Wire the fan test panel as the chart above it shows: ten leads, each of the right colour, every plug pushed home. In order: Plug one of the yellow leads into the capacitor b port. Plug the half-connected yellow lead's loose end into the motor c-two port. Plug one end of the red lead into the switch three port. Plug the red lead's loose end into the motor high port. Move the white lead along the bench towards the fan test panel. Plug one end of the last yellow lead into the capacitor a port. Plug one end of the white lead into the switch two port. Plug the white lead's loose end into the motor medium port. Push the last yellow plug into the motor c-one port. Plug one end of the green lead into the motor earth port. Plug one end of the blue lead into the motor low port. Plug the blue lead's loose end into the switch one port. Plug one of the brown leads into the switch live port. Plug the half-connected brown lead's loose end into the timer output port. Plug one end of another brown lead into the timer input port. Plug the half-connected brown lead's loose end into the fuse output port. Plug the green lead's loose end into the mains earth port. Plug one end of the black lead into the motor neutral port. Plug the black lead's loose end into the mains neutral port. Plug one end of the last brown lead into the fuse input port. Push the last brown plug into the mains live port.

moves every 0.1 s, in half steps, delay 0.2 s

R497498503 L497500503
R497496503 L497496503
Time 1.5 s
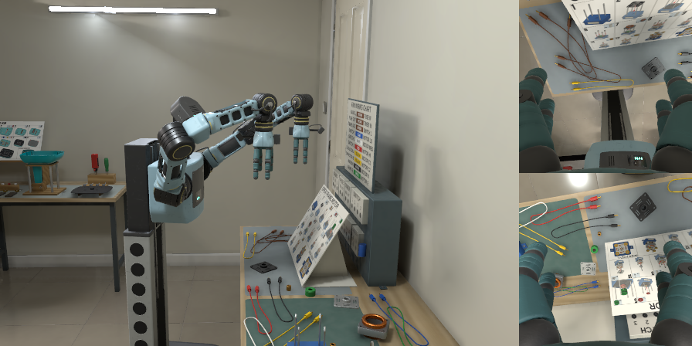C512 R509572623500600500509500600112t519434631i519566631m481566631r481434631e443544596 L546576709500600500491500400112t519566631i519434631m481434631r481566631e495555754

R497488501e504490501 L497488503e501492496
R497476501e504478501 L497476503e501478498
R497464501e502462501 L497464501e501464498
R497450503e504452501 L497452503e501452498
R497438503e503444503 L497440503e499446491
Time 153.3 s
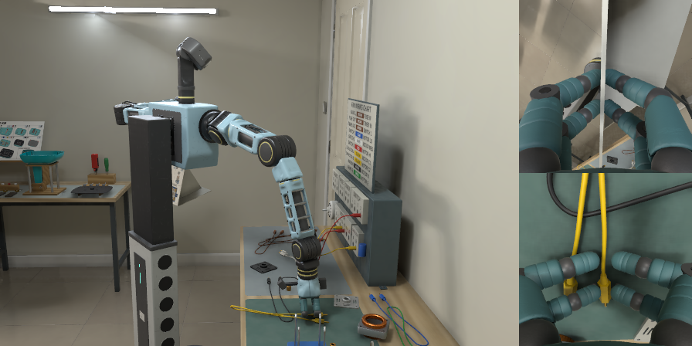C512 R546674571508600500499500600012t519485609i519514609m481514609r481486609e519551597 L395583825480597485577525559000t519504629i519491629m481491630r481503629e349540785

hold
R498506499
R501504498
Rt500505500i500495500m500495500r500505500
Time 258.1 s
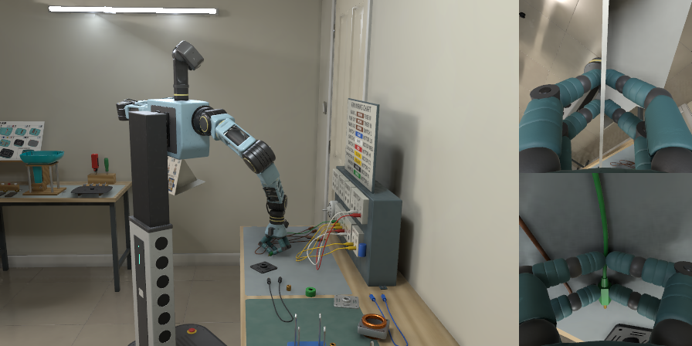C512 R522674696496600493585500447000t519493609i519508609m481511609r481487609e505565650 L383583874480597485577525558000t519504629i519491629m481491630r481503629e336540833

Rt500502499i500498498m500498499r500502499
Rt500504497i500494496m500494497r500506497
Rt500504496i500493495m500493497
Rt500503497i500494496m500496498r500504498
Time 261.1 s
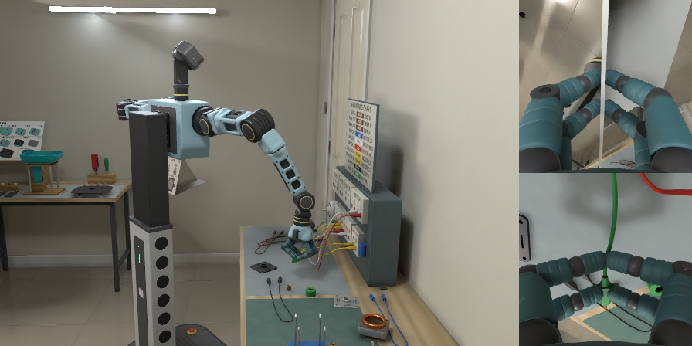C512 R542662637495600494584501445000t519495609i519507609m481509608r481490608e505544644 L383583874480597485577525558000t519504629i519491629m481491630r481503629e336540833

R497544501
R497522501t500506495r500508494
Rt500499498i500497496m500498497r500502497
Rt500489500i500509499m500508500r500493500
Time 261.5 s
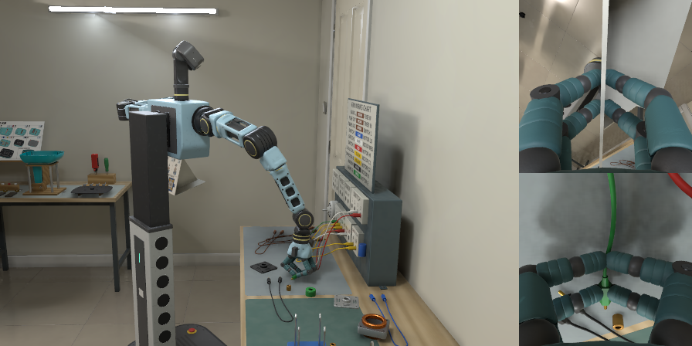C512 R542673637495600494584501445000t519495609i519507609m481509608r481490608e506553646 L383583874480597485577525558000t519504629i519491629m481491630r481503629e336540833

Rt500483500i500516500m500514501r500487501
Rt500483500i500517500m500514501r500487501
Rt500490500i500511501m500509501r500491501
hold
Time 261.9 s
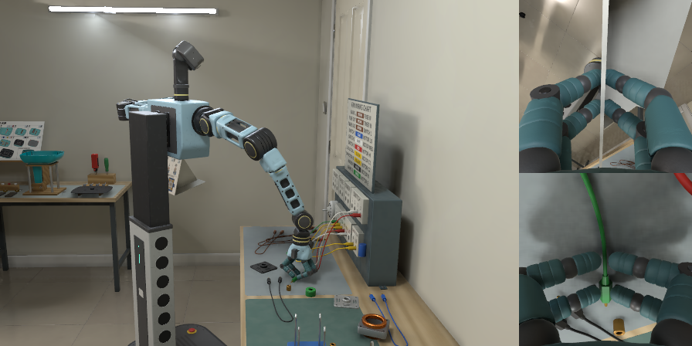C512 R541674637496600493584500445018t519482609i519517609m481518609r481483609e506553646 L383583874480597485577525558000t519504629i519491629m481491630r481503629e336540833

Ri500501500
R498496499
R498486499
R500470500
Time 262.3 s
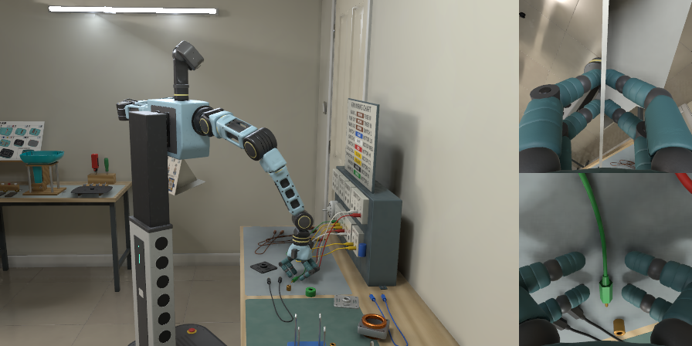C512 R541674637496600493584500445032t519476609i519524609m481523609r481476609e506553646 L383583874480597485577525558000t519504629i519491629m481491630r481503629e336540833

R500452500
R500440500
R498442499t500501500
R498452499
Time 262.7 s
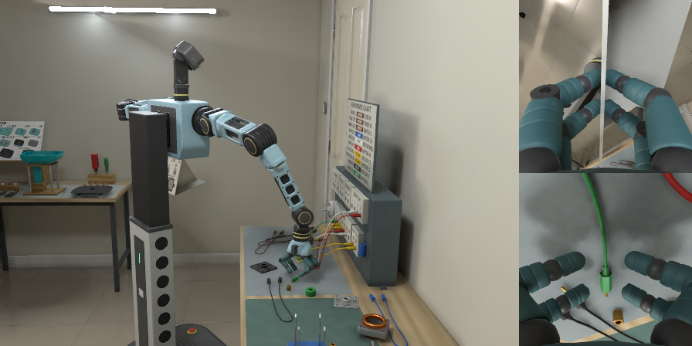C512 R542668637496600493584500445032t519476609i519524609m481524609r481476609e505547644 L383583874480597485577525558000t519504629i519491629m481491630r481503629e336540833

R499470497
R499484497
hold
hold
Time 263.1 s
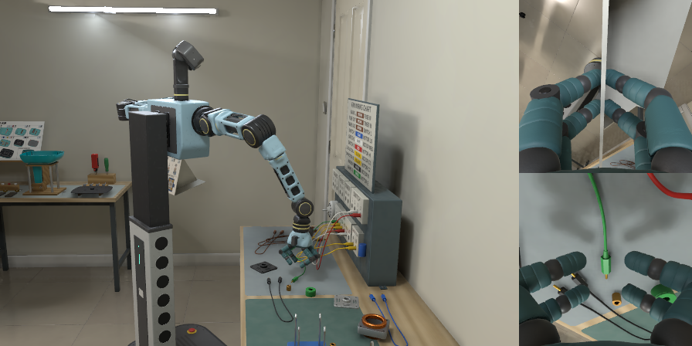C512 R541662637496600493584500445031t519477609i519524609m481524609r481476609e505541643 L383583874480597485577525558000t519504629i519491629m481491630r481503629e336540833

hold
R500484500
R499464502500504500500
R502440511500518500500
R505426526500538500500
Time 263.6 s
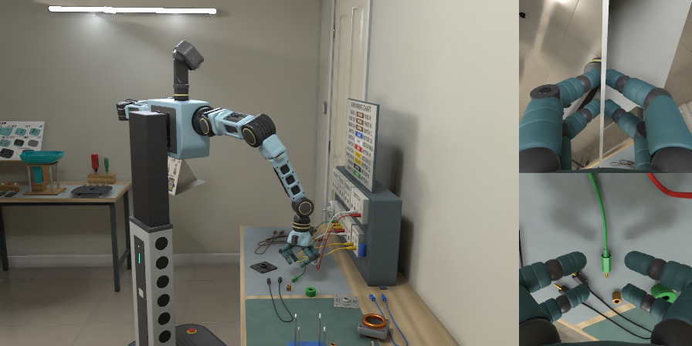C512 R541660637496600493584500445031t519477609i519524609m481524609r481476609e504539643 L383583874480597485577525558000t519504629i519491629m481491630r481503629e336540833

R509424546502566501500
R512430560502588501500
R513440569502604501500
R511448573500610500500e492476499
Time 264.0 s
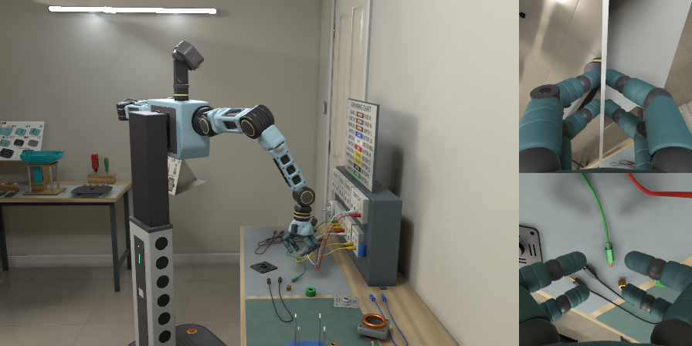C512 R542649641495600494569500428031t519477609i519524609m481524609r481476609e502530642 L383583874480597485577525558000t519504629i519491629m481491630r481503629e336540833

R509452574500614500500e494480500
R505454572500614500500
R501456571502616501500
R499458570502616501500
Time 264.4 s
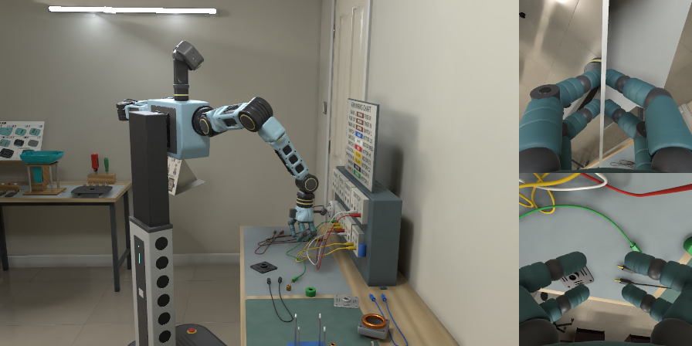C512 R544641653493600498516500401031t519477609i519524609m481524609r481476609e501526642 L383583874480597485577525558000t519504629i519491629m481491630r481503629e336540833

R498460574502616501500
R496460575500614500500
R493460576500614500500
R490460578500614500500
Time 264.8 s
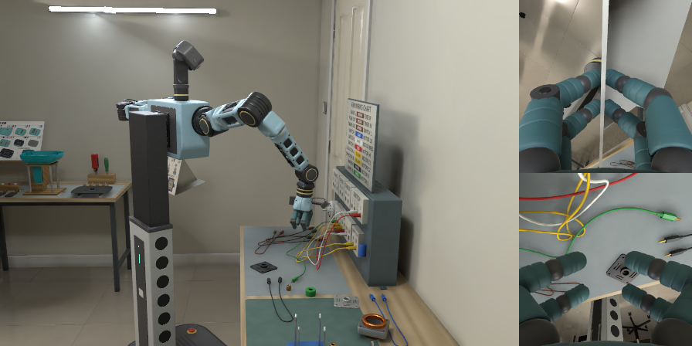C512 R545634665494600503454500411031t519477609i519524609m481524609r481476609e501522643 L383583874480597485577525558000t519504629i519491629m481491630r481503629e336540833

R487462574502610501500
R487464570502602501500
R489472558502584501500
R491478546502564501500
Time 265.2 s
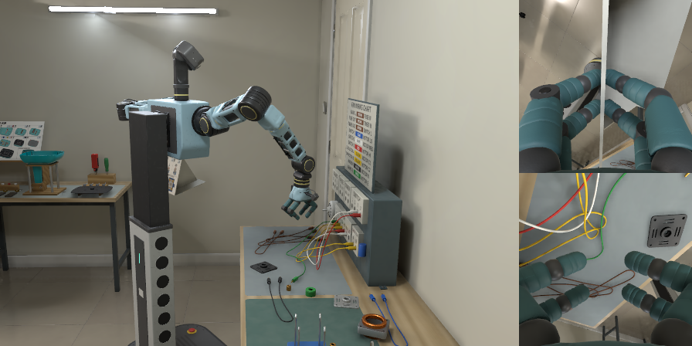C512 R543628677497600506411500454031t519477609i519524609m481524609r481476609e501517645 L383583874480597485577525558000t519504629i519491629m481491630r481503629e336540833

R494488528502538501500
hold
hold
hold
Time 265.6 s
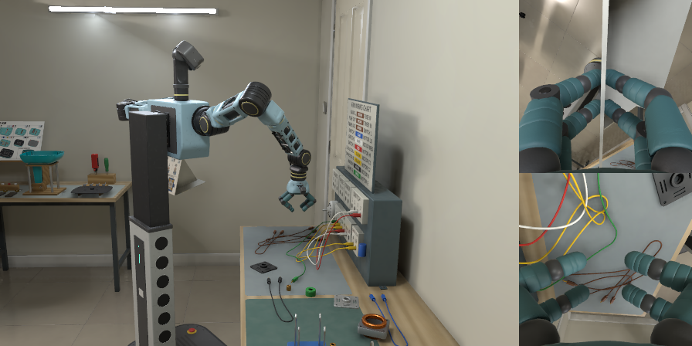C512 R542624685499600507401500486031t519477609i519524609m481524609r481476609e501515647 L383583874480597485577525558000t519504629i519491629m481491630r481503629e336540833

hold
hold
B499498500
B498492500
B495482500
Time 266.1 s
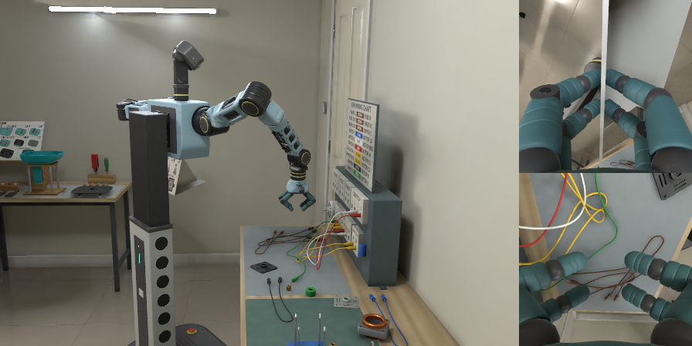C512 R542624685499600508401500487031t519477609i519524609m481524609r481476609e501515646 L383583874480597485577525558000t519504629i519491629m481491630r481503629e336540833

B492472500
B489464500
B487456500
B485449500
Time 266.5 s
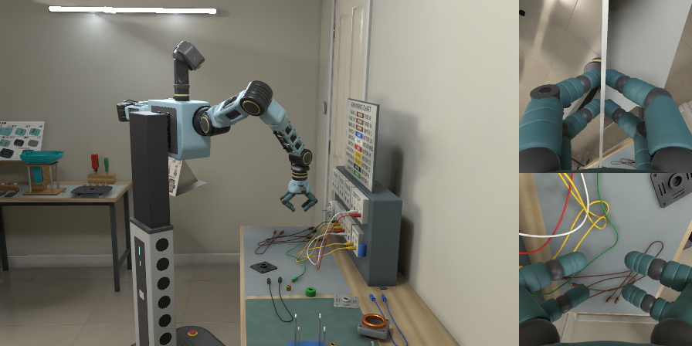C512 R545624677499600507401500487031t519477609i519524609m481524609r481476609e505515636 L386584867480597484577525558000t519504629i519491629m481491630r481503629e340540823

B483443500
B482439499
B481436499
B481434500
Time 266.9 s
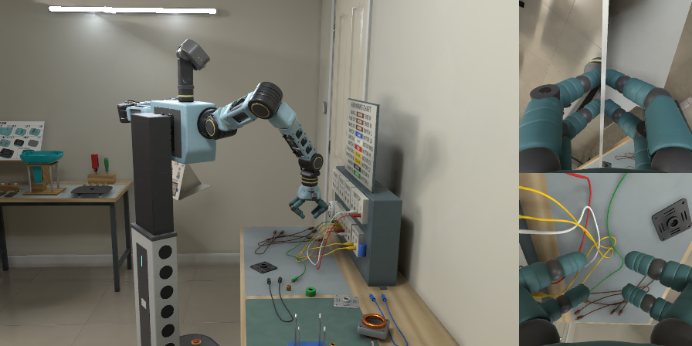C512 R553624655499600508401500487031t519477609i519524609m481524609r481476609e514515613 L394583844480597485577525558000t519504629i519491629m481491630r481503629e349540800

B481433500
B481435500
B481438500
B483442500
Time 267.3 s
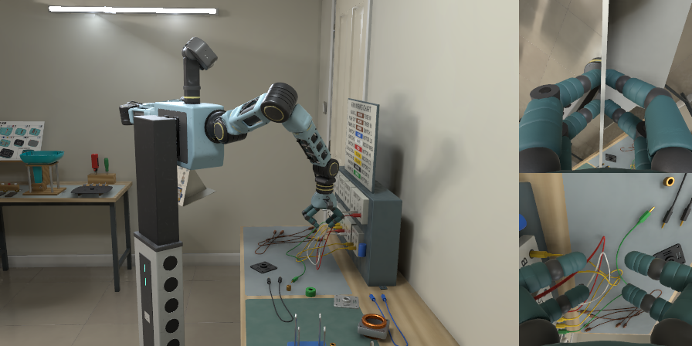C512 R564624628499600508401500488031t519477609i519524609m481524609r481476609e524515586 L405583817480597485578525558000t519504629i519491629m481491630r481503629e359540773

B485447499
B487454500
B488461500
B491470500
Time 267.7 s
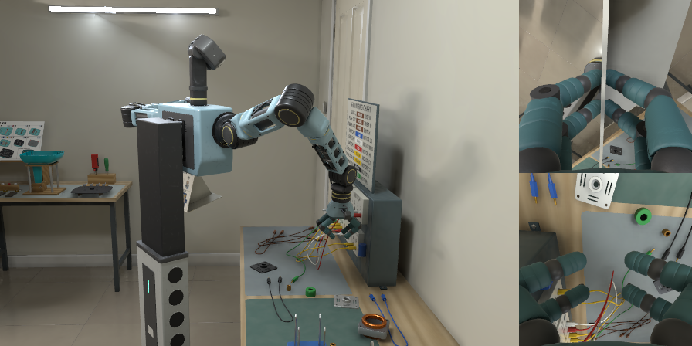C512 R573625604499600508401500488031t519477609i519524609m481524609r481476609e532515564 L414583793480597485578525558000t519504629i519491629m481491630r481503629e368540751

B494479500
B497489500
hold
hold
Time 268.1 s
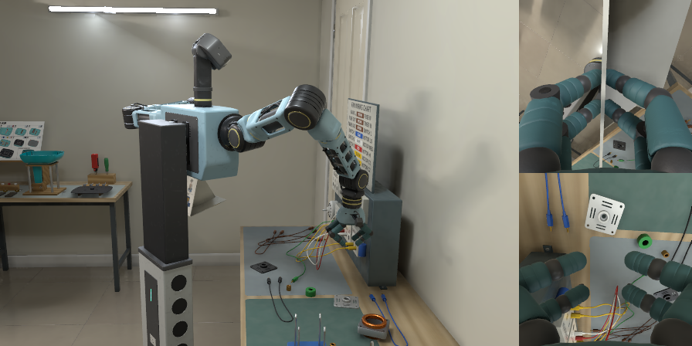C512 R577625592499600508401500488031t519477609i519524609m481524609r481476609e536515555 L418583782480597485578525558000t519504629i519491629m481491630r481503629e371540742

hold
hold
hold
hold
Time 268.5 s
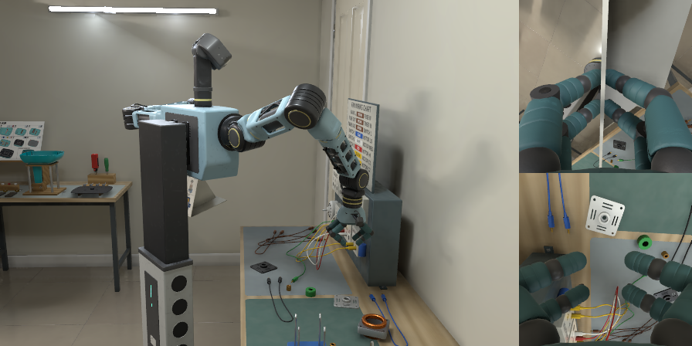C512 R577624593499600507401500488031t519477609i519524609m481524609r481476609e536515555 L418583783480597485578525558000t519504629i519491629m481491630r481503629e371540742

hold
hold
hold
R504514500
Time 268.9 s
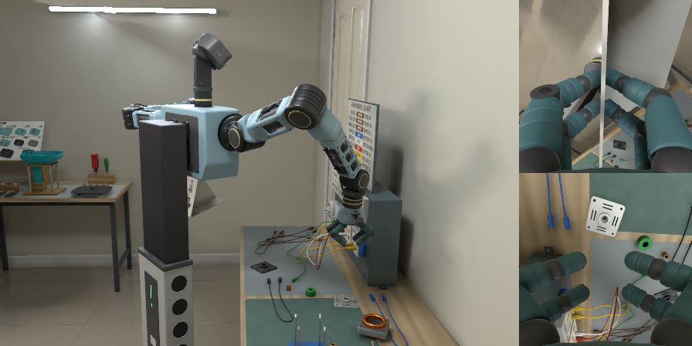C512 R577625593499600508401500488031t519477609i519524609m481524609r481476609e536515555 L418583782480597485578525558000t519504629i519491629m481491630r481503629e371540742

R513534499
R527568497
R542596496
R556624498
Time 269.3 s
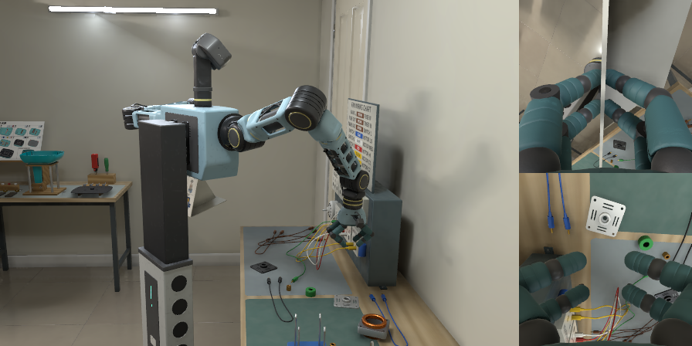C512 R578627593499600508401500488031t519477609i519524609m481524609r481476609e538520554 L418583782480597485578525558000t519504629i519491629m481491630r481503629e371540742

R567640497
R573642497
R575634498
R566606501
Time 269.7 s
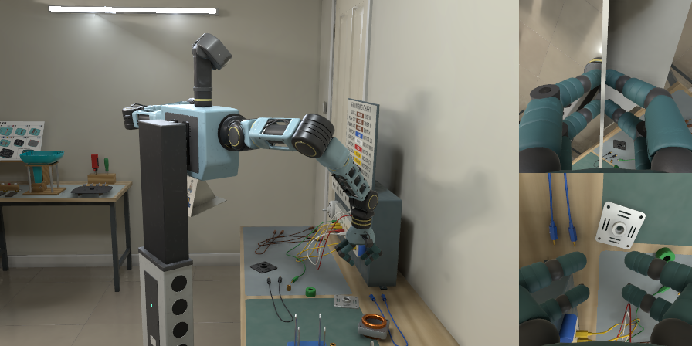C512 R587646593498600508401499487031t519477609i519524609m481524609r481476609e542546554 L418583782480597485578525558000t519504629i519491629m481491630r481503629e371540742

R554576503
R535542502
R519520501
hold
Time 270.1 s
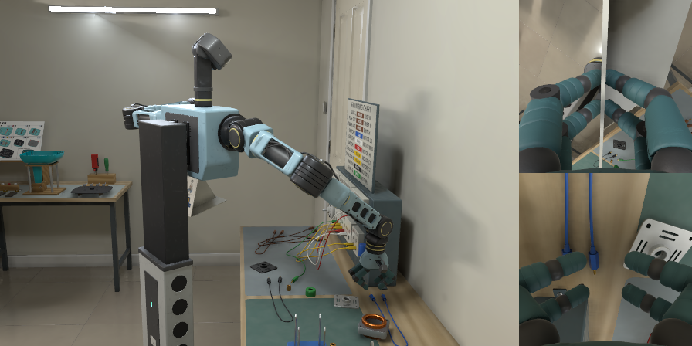C512 R598663593498600508401499488031t519477609i519524609m481524609r481476609e542566561 L418583782480597485578525558000t519504629i519491629m481491630r481503629e371540742

hold
hold
hold
R501514496t500505500i500495500m500495500r500505500
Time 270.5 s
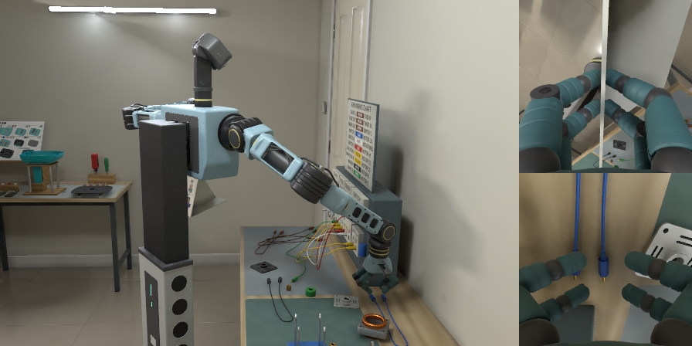C512 R599664594499600508401500488031t519477609i519524609m481524609r481476609e542567562 L418583782480597485578525558000t519504629i519491629m481491630r481503629e371540742

R502530494
R500546494t500505500i500495500m500495500r500505500
R500550494t500504500i500495500m500495500r500505500
R500546496t500501499i500498499m500498499r500502499
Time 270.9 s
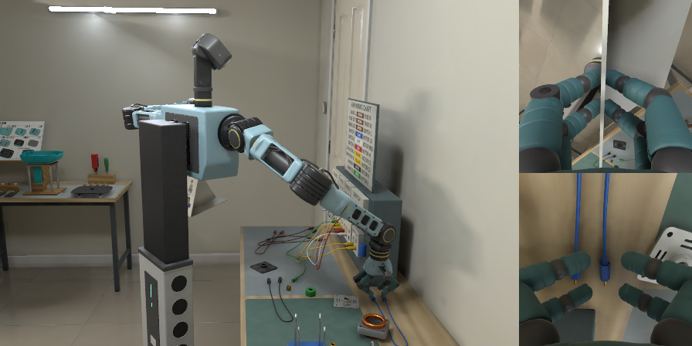C512 R600668593499600508401500488022t519481609i519519609m481519609r481481609e542570564 L418583782480597485578525558000t519504629i519491629m481491630r481503629e371540742

R499534497t500503498i500495497m500495497r500505497
R499522497t500501499i500498499m500498499r500502499
R499510497t500503499i500496498m500496498r500504498
Rt500503502i500497502m500497502r500503502
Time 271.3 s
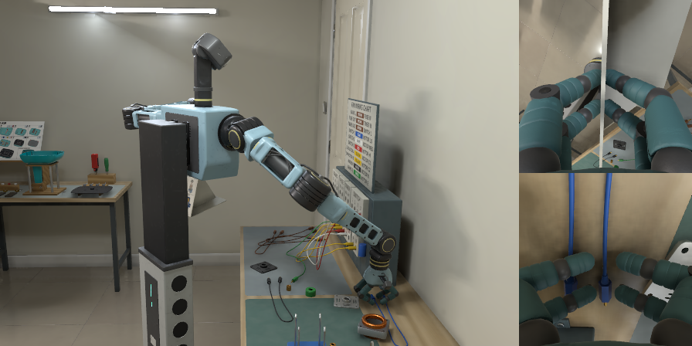C512 R600674593499600508401500488015t519484608i519515607m481515607r481485607e542575567 L418583782480597485578525558000t519504629i519491629m481491630r481503629e371540742

Rt500503502i500497502m500497502r500503502
Rt500504501i500497502m500497502r500503502
Rt500504501i500496501m500496501r500504501
Rt500505500i500495500m500497500r500499500
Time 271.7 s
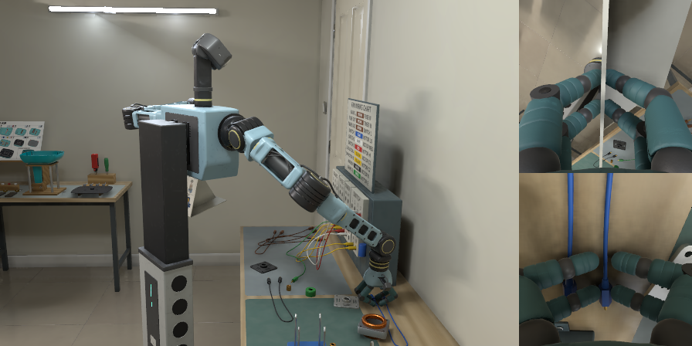C512 R600675593499600508401500488008t519488609i519512609m481512609r481488609e542575567 L418583782480597485578525558000t519504629i519491629m481491630r481503629e371540742

Rt500505500i500495500m500501500r500499500
Rt500505500i500495500m500501499
Rt500505500i500495500
Rt500505500i500495500
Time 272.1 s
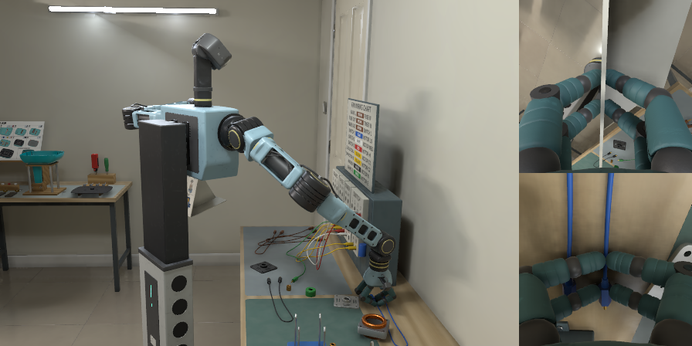C512 R600674593499600508401500488000t519493609i519508609m481512609r481487609e542575567 L418583782480597485578525558000t519504629i519491629m481491630r481503629e371540742

Rt500502499i500498498m500498499r500502499
Rt500504496i500494495m500494497r500506496 Lt499481489i500532477
Ri500493494m500493496r500507496
Rt500504497i500494496m500496498r500504498
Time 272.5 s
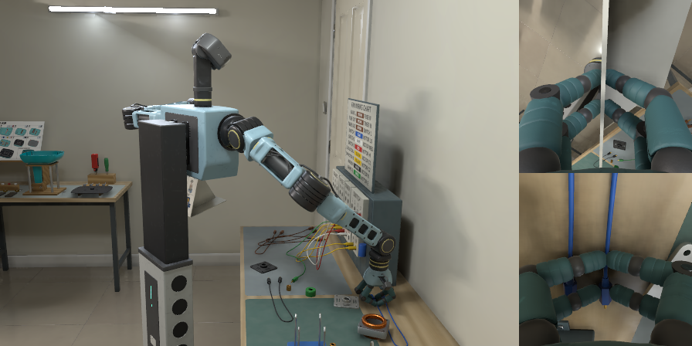C512 R600674593499600507401500488000t519494610i519508610m481511608r481489609e542575567 L418583782480597485578525558000t518504629i519491629m481491630r481503629e371540742

hold
R499494497
R499482497
R498458495501504498500
R493428489501510498500
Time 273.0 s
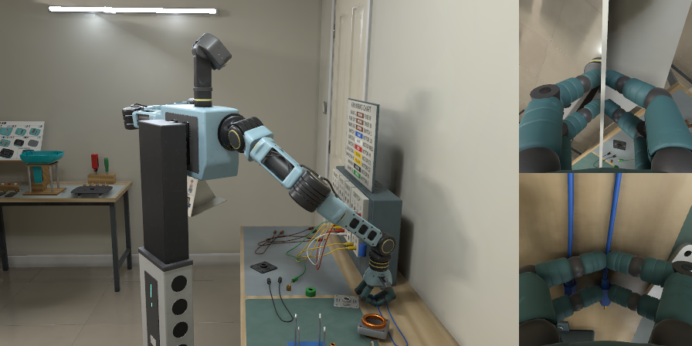C512 R600674593499600507401500488000t519494610i519507609m481510608r481490608e542574567 L418583782480597485578525558000t518504629i519491629m481491630r481503629e371540742

R485396482500520500500
R474372471500530500500
R466358464501540503500
R460352459503548503500
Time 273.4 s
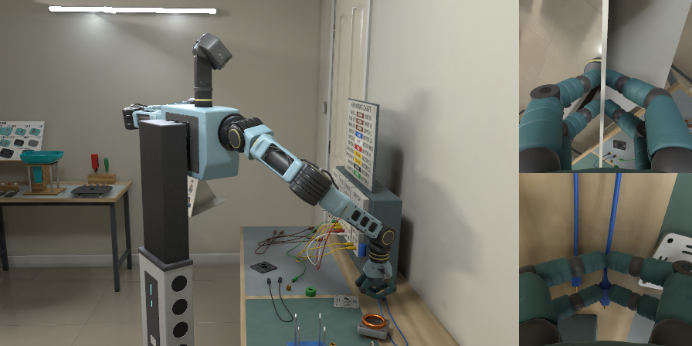C512 R599663591501600507400501494000t519494610i519507610m481510608r481490608e542561558 L418583782480597485578525558000t518504629i519491629m481491630r481503629e371540742

R457352456505554504500e495296490
R456354452506560502500
R456358447506564502500
R456362441506568500500
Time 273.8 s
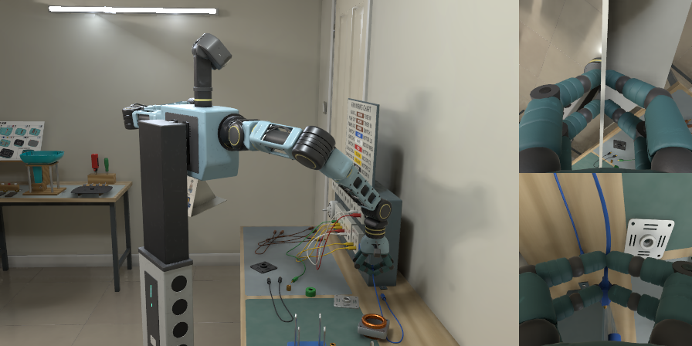C512 R593640585503600508402502520000t519494610i519507610m481510608r481490608e541529554 L418583782480597485578525558000t518504629i519491629m481491630r481503629e371540742

R457364439506570500500
R457366439506572500500
R460372442504570500500
R462380447505566498500
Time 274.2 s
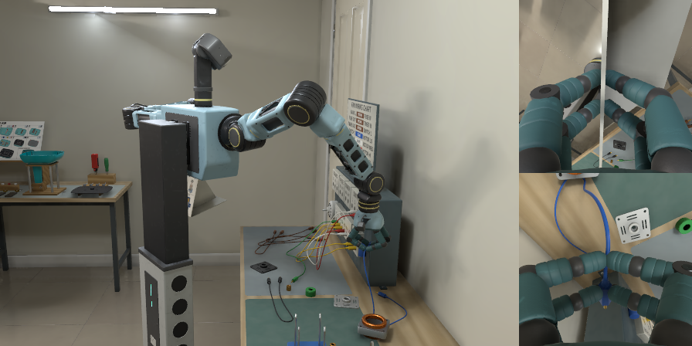C512 R587618576508599509415502553000t519494610i519507610m481510608r481490608e530505556 L418583782480597485578525558000t518504629i519491629m481491630r481503629e371540742

R466396453505558498500
R473416464504546500500
R482444474504532500500
R491468484502518501500
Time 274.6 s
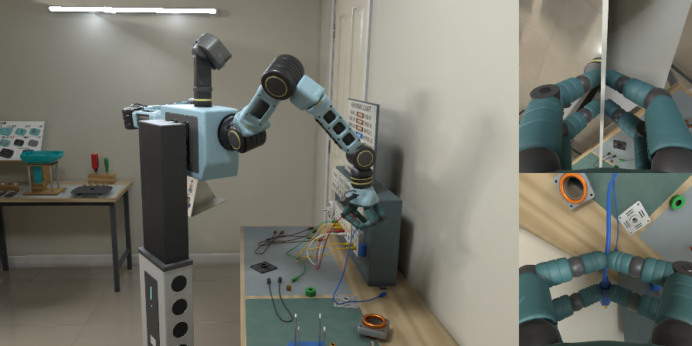C512 R581599568512599508439502579000t519494610i519507610m481510608r481490608e517493559 L418583782480597485578525558000t518504629i519491629m481491630r481503629e371540742

hold
R500496496
hold
hold
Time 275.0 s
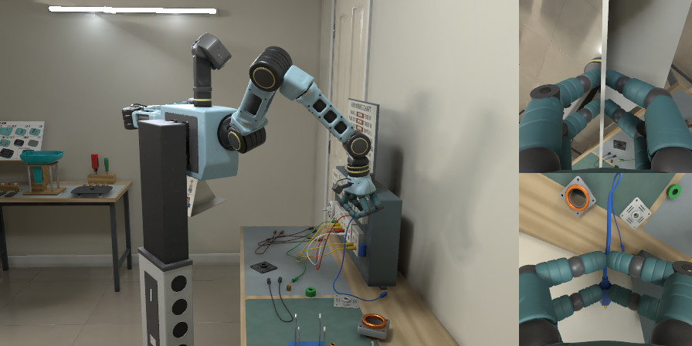C512 R579594566513599507448501585000t519494610i519507610m481510608r481490608e513491560 L418583782480597485578525558000t518504629i519491629m481491630r481503629e371540742

hold
hold
hold
hold
